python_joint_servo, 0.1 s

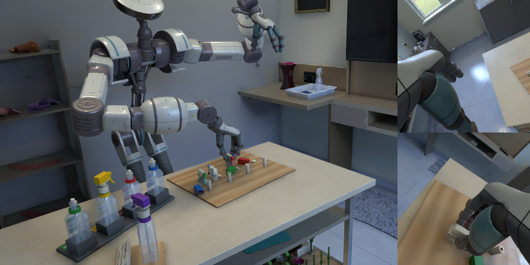R joints 87 42 -87 109 77 -48 -10, 607 4 60, 0 -1 -100, 25 97 -1, 16, tips 21 39 153, 34 76 155, 9 74 155. L joints 78 71 -21 128 77 -103 43, 544 365 468, 0 0 -100, -100 0 0, 119, tips 21 14 152, 30 -130 154, 6 -130 154. Torso joints 508. Base. Camera 1637 -1059 656, -72 63 -31, 68 73 -9
right.servo_j([1.518, 0.731, -1.511, 1.905, 1.340, -0.846, -0.177])
right.gripper.move(0.016)
right.move_thumb(0.021, 0.039, 0.153)
right.move_index(0.034, 0.076, 0.155)
right.move_middle(0.009, 0.074, 0.155)
left.servo_j([1.357, 1.232, -0.362, 2.231, 1.342, -1.790, 0.759])
left.gripper.move(0.119)
left.move_thumb(0.021, 0.014, 0.152)
left.move_index(0.030, -0.130, 0.154)
left.move_middle(0.006, -0.130, 0.154)
torso.move(0.508)
base.move(0.000, 0.000, 0.000)

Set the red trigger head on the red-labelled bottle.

right.servo_j([1.518, 0.731, -1.512, 1.905, 1.339, -0.846, -0.176])
right.gripper.move(0.000)
right.move_thumb(0.021, 0.044, 0.153)
right.move_index(0.034, 0.071, 0.155)
right.move_middle(0.009, 0.068, 0.155)
